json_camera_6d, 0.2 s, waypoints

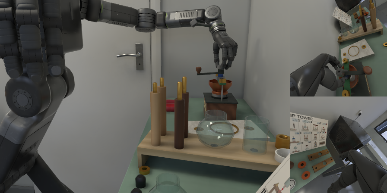R -109 -43 277, 2 96 27, 36 24 -90, 96, tips 15 -12 123, 21 106 124, 4 106 125, -13 107 122, -28 104 102. L 309 -127 1009, 2 96 27, -28 -25 93, 34, tips 15 -22 124, 24 -71 125, 6 -72 125, -10 -40 66, -21 -39 59. Base. Camera 377, -3 -96 -26
{"right": {"position": [-0.109, -0.043, 0.277], "rotation": [0.931, -0.118, 0.345, 0.364, 0.241, -0.900], "gripper": 0.096, "thumb": [0.015, -0.012, 0.123], "index": [0.021, 0.106, 0.124], "middle": [0.004, 0.106, 0.125], "ring": [-0.013, 0.107, 0.122], "little": [-0.028, 0.104, 0.102]}, "left": {"position": [0.309, -0.127, 1.009], "rotation": [-0.960, 0.092, -0.266, -0.281, -0.250, 0.927], "gripper": 0.034, "thumb": [0.015, -0.022, 0.124], "index": [0.024, -0.071, 0.125], "middle": [0.006, -0.072, 0.125], "ring": [-0.010, -0.040, 0.066], "little": [-0.021, -0.039, 0.059]}, "base": [0.000, 0.000, 0.000]}

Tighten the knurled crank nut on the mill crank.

{"right": {"position": [-0.110, -0.044, 0.277], "rotation": [0.931, -0.118, 0.345, 0.364, 0.240, -0.900], "gripper": 0.096, "thumb": [0.015, -0.012, 0.123], "index": [0.021, 0.106, 0.124], "middle": [0.004, 0.106, 0.125], "ring": [-0.013, 0.107, 0.122], "little": [-0.028, 0.104, 0.102]}, "left": {"position": [0.308, -0.128, 1.008], "rotation": [-0.753, 0.184, -0.632, -0.658, -0.175, 0.733], "gripper": 0.034, "thumb": [0.015, -0.022, 0.124], "index": [0.024, -0.071, 0.125], "middle": [0.006, -0.072, 0.125], "ring": [-0.010, -0.040, 0.066], "little": [-0.021, -0.039, 0.059]}, "base": [0.000, 0.000, 0.000]}
